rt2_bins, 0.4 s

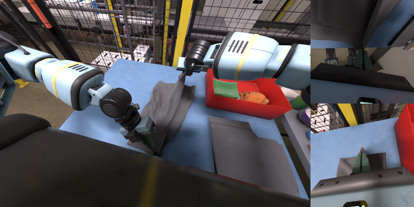R 688 -22 141, 61 9 -79, 10 -99 -3, 3. L 278 60 87, -25 -54 -80, 18 -84 51, 3. Base. Head 14 54. Camera 183 18 503, 56 14 -81, 25 -97 0

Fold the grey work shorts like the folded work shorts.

0 127 163 155 142 114 137 253 128 150 148 144 136 123 244 128 128 128 128 128
